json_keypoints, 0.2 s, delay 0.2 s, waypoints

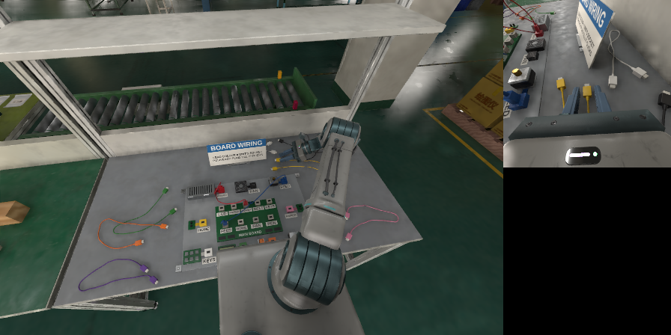R 628 -126 27, 12 84 -53, 99 -14 0, 27. Base. Camera -3 138 803, 60 -10 -79, -16 -99 0
{"arm": {"points": [613.2, -226.9, 90.0, 604.5, -122.4, 26.9, 651.4, -129.2, 27.1]}, "base": [0.0, 0.0, 0.000]}

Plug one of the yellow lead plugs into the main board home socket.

{"arm": {"points": [614.8, -218.3, 81.1, 605.8, -114.6, 16.9, 652.7, -121.3, 17.1]}, "base": [0.2, 0.0, 0.001]}
